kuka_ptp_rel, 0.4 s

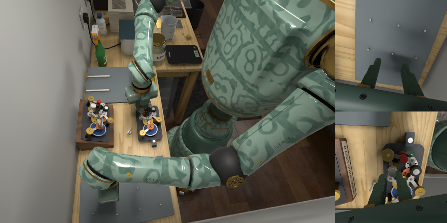R joints 61 15 -95 88 86 -92 5, 384 -25 95, 2 1 -100, -98 -18 -2, 20. L joints 37 16 -23 66 64 -116 48, 516 259 99, 0 0 -100, 8 100 0, 40. Torso joints 462. Base. Camera 449 394 731, -22 -50 -84, -97 23 12

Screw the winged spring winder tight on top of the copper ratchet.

R: PTP_REL {A1 -2.06, A2 -14.11, A3 3.40, A4 -26.06, A5 -0.75, A6 4.43, A7 19.56}
L: PTP_REL {A1 -0.11, A2 -0.02, A3 0.00, A4 0.34, A5 0.05, A6 -0.26, A7 0.29}
